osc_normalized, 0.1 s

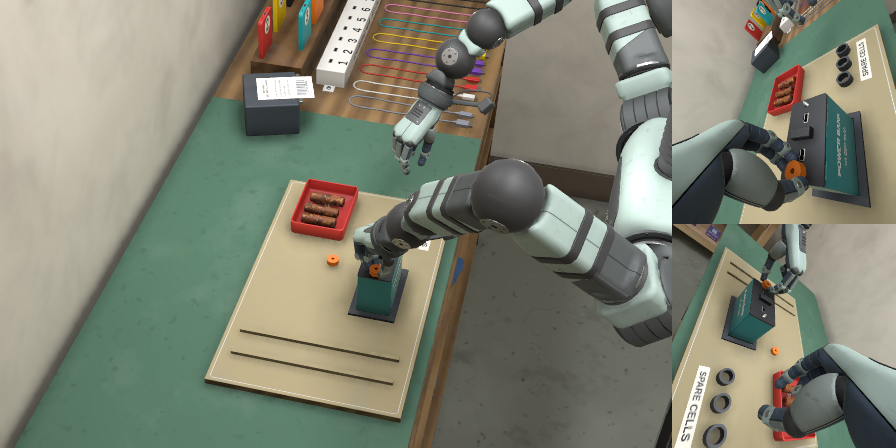R 463 -197 998, -1 0 -100, 58 81 0, 13, tips 12 22 104, 13 57 106, 6 37 62, -8 34 55. L 480 44 964, 0 0 -100, -69 73 0, 15, tips 14 -26 104, 20 -54 105, 5 -53 104, -8 -35 48. Base. Camera 265 1357 2236, 16 -73 -66, -97 -23 2

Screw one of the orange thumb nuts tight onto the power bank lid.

[0.002, 0.003, -0.001, 0.000, 0.000, 0.000, 0.70, 0.000, 0.000, 0.000, 0.000, 0.000, 0.000, 0.000, 0.000, 0.000, 0.000, 0.000, 0.000, 0.000, 0.000, 0.000, -0.004, -0.009, -0.328, 0.99, 0.000, 0.000, 0.000, 0.000, 0.000, 0.000, 0.000, 0.000, 0.000, 0.000, 0.000, 0.000, 0.000, 0.000, 0.000]
